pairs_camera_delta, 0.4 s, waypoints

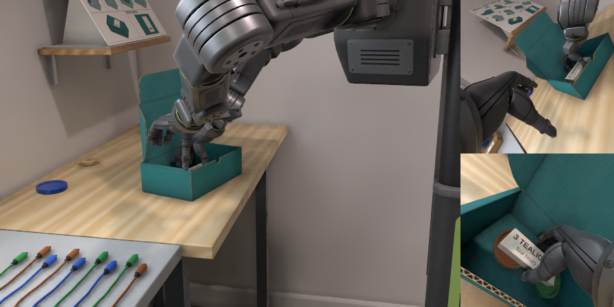R -93 44 1340, 3 96 28, -86 -12 49, 56, tips 12 3 105, 18 72 106, 3 72 106, -11 72 102, -23 71 92. L -114 -2 1099, -16 83 53, 54 53 -66, 81, tips 12 9 104, 18 -87 105, 3 -89 106, -10 -89 102, -24 -87 86. Base. Camera 1221, -3 -96 -28

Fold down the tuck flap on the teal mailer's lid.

R: position x=+0 y=-10 z=-2 grip=+4 thumb thumb_x=+0 thumb_y=-1 thumb_z=+0 index index_x=+0 index_y=+3 index_z=+0 middle middle_x=+0 middle_y=+4 middle_z=+0 ring ring_x=+0 ring_y=+3 ring_z=+0 little little_x=+0 little_y=+7 little_z=-1 | L: position x=+0 y=+0 z=+0 thumb thumb_x=+0 thumb_y=+1 thumb_z=+0 index index_x=+0 index_y=-1 index_z=+0 middle middle_x=+0 middle_y=+0 middle_z=+0 ring ring_x=+0 ring_y=+0 ring_z=+0 little little_x=+0 little_y=-1 little_z=+0 | base forward=+0 left=+0 turn_left=+0.0
